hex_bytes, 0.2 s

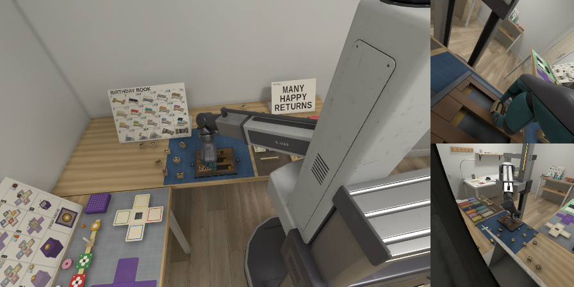R -75 815 626, 0 100 -1, 4 -1 -100, 6, tips 15 28 121, 15 65 122, 7 33 70, -8 28 65, -17 31 56. Base. Camera 848, -6 72 69, 100 8 0

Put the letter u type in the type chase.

7E87F980E800800800FFF800800800800800800800800800800800800800800800800800800
